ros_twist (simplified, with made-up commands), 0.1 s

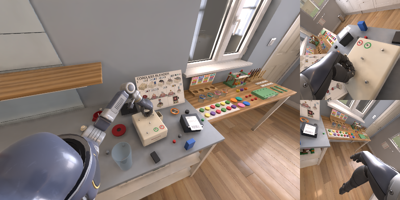R 396 -380 341, 0 0 -100, 100 0 0, 96, tips 15 -12 123, 21 106 124, 4 106 125, -13 107 122, -28 104 102. L 533 297 113, 1 6 -100, -48 87 5, 0, tips 17 -38 124, 22 -51 123, 5 -40 110, -9 -40 59, -21 -40 54. Base. Head 28 39. Camera 102 36 658, 68 37 -63, 48 -88 0

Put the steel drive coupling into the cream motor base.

right_twist: {linear: {x: 0.000, y: 0.000, z: 0.000}, angular: {x: 0.00, y: 0.00, z: 0.00}}
right_gripper: {position: 0.096}
right_thumb: {thumb_x: 0.000, thumb_y: 0.000, thumb_z: 0.000}
right_index: {index_x: 0.000, index_y: 0.000, index_z: 0.000}
right_middle: {middle_x: 0.000, middle_y: 0.000, middle_z: 0.000}
right_ring: {ring_x: 0.000, ring_y: 0.000, ring_z: 0.000}
right_little: {little_x: 0.000, little_y: 0.000, little_z: 0.000}
left_twist: {linear: {x: -0.001, y: 0.002, z: -0.011}, angular: {x: -0.21, y: -0.14, z: 0.01}}
left_gripper: {position: 0.000}
left_thumb: {thumb_x: 0.001, thumb_y: 0.012, thumb_z: 0.000}
left_index: {index_x: 0.000, index_y: 0.000, index_z: 0.000}
left_middle: {middle_x: 0.000, middle_y: 0.000, middle_z: 0.000}
left_ring: {ring_x: 0.000, ring_y: 0.000, ring_z: 0.000}
left_little: {little_x: -0.003, little_y: -0.008, little_z: -0.013}
cmd_vel: {linear: {x: 0.000, y: 0.000}, angular: {z: 0.00}}
head: {pan: 0.00, tilt: 0.00}
